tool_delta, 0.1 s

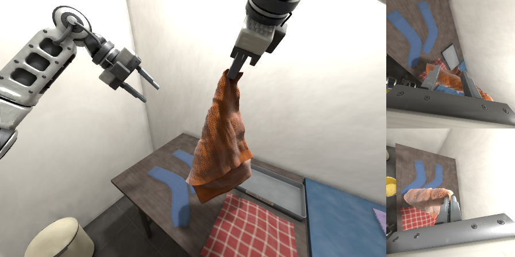R 98 25 342, -11 74 66, 37 -58 72, 3. L -143 93 423, 60 75 30, 74 -65 15, 50. Base. Head 12 28. Camera 1384, 0 47 88, 100 0 0

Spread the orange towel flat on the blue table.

R501501500500500500497 L496483514493497484500 B500500500
